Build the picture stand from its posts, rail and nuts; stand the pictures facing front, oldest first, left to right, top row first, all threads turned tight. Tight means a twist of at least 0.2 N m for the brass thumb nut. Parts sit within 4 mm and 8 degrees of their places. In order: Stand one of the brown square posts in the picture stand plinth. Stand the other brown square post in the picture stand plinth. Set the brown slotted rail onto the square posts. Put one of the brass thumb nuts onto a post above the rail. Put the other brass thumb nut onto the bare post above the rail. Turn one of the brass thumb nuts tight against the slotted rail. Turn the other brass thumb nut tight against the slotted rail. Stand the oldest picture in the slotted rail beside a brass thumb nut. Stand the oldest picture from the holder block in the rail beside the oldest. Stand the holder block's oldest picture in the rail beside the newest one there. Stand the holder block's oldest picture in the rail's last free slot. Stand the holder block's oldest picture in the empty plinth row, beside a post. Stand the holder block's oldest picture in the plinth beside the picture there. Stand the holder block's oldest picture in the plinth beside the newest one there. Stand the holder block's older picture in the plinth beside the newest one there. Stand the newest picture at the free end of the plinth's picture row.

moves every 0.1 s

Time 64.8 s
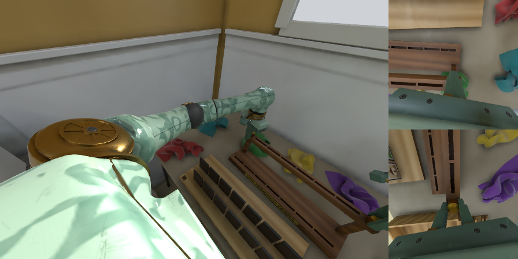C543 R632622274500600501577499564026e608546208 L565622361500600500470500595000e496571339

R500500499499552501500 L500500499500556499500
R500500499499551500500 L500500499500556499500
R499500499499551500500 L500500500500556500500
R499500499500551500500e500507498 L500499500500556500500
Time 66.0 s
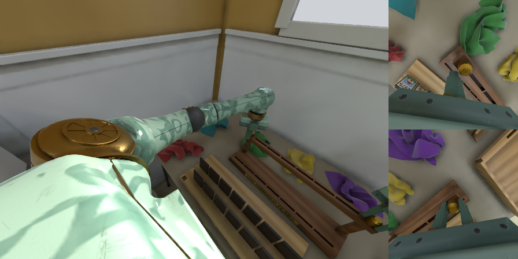C543 R632622274500600501504501400026e609551206 L565622361500600500594500467000e497574337

R500500498499531500500 L500499499500502500500
R500500498499512500500
R500500498499502500500
hold
hold
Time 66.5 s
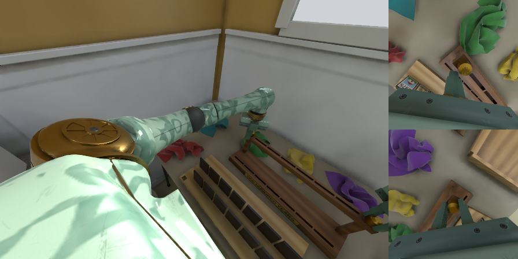C543 R632622274500600501485501401026e609552206 L566622361500600500594500466000e497574337

L500494500
L500488500
L500480500500496500500
L500476500500490500540
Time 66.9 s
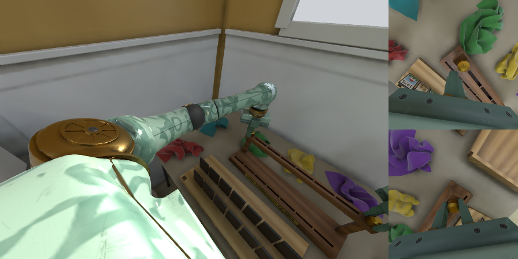C543 R632622274500600501485501401026e609552206 L566616361500600500595500470000e497572338

L501481500500476500500
L502490501500463501500
L502497501500454501500
L503499501500451500500
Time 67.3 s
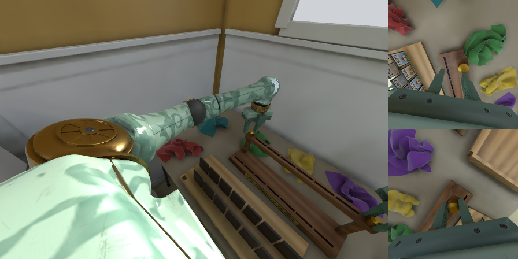C543 R632622274500600501485501401026e609552206 L566613362500600500597500524040e498568339

L502499501500449500500
L502499502500449501500
L503499502500449500500
L503500501500449500500
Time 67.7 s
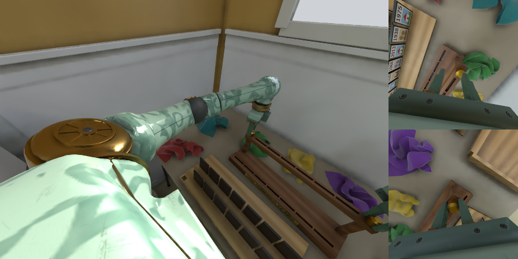C543 R632622274500600501485501401026e609552206 L568613363500600500556500583040e499566339

L502499502500448500500
L502499501500449501500
L503499501500449501500
L503500501500449501500
